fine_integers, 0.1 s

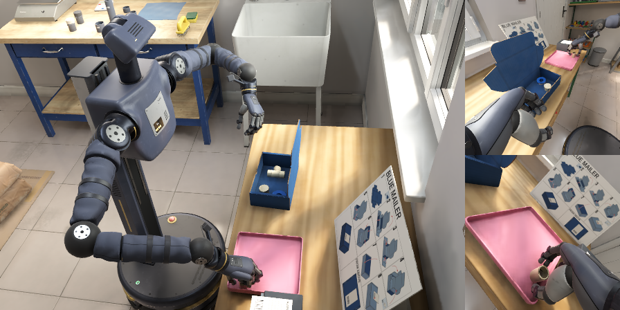R 526 -380 812, 0 0 -100, 91 42 0, 43, tips 15 19 124, 24 77 125, 7 77 125, -10 40 66, -22 39 59. L 364 185 941, -33 -40 -85, -85 52 9, 32, tips 15 -23 124, 21 -70 125, 4 -71 126, -12 -71 122, -27 -73 109. Base. Camera 820 -1061 1961, -29 70 -65, 95 31 -9
52619,-38032,81238,16910,26473,63,4299,1502,1880,12409,2377,7665,12501,653,7693,12501,-992,4003,6578,-2153,3879,5903,36437,18530,94070,13113,-22641,2491,3195,1511,-2345,12443,2094,-7028,12518,419,-7053,12550,-1239,-7081,12154,-2712,-7282,10901,0,0,0

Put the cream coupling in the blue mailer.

52624,-38036,81263,16910,26471,66,3816,1502,2073,12419,2378,7446,12515,653,7364,12515,-1069,4008,6590,-2123,3878,5941,36439,18533,94071,13112,-22641,2493,3215,1515,-2355,12441,2111,-6988,12518,421,-7057,12547,-1239,-7050,12154,-2724,-7221,10904,0,0,3
